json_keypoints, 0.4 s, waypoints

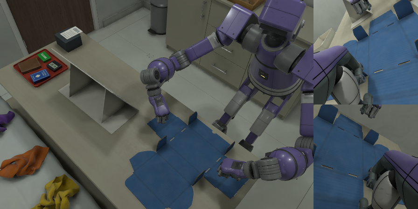R 554 -183 73, 3 6 -100, 32 95 6, 5, tips 16 19 106, 20 35 72, 6 44 75, -10 40 66. L 552 188 73, 3 -6 -100, -32 94 -7, 5, tips 16 -19 106, 20 -35 72, 6 -43 75, -10 -40 66. Base. Camera 1121 340 1121, -45 -45 -77, -73 69 3
{"right": {"points": [550.1, -189.4, 193.1, 549.6, -194.6, 72.5, 557.6, -170.5, 74.1], "thumb": [16.2, 19.0, 106.3], "index": [20.1, 35.1, 72.3], "middle": [6.2, 43.8, 74.5], "ring": [-10.1, 40.4, 65.9]}, "left": {"points": [548.3, 195.7, 193.0, 548.1, 199.7, 72.4, 556.1, 176.3, 74.2], "thumb": [16.5, -19.3, 106.4], "index": [20.2, -34.9, 72.2], "middle": [6.3, -43.4, 74.7], "ring": [-10.1, -40.3, 65.8]}, "base": [0.0, 0.0, 0.000]}

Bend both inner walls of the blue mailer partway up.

{"right": {"points": [520.2, -239.2, 160.0, 518.5, -251.7, 40.0, 522.9, -226.6, 40.0], "thumb": [16.0, 18.3, 106.4], "index": [20.0, 35.7, 72.6], "middle": [6.1, 43.8, 74.5], "ring": [-10.1, 40.4, 66.0]}, "left": {"points": [518.7, 245.2, 159.5, 516.2, 256.9, 39.5, 520.7, 232.3, 39.6], "thumb": [16.6, -19.1, 106.4], "index": [20.2, -34.9, 72.1], "middle": [6.2, -43.1, 75.4], "ring": [-10.1, -40.0, 65.4]}, "base": [0.0, -0.1, 0.000]}
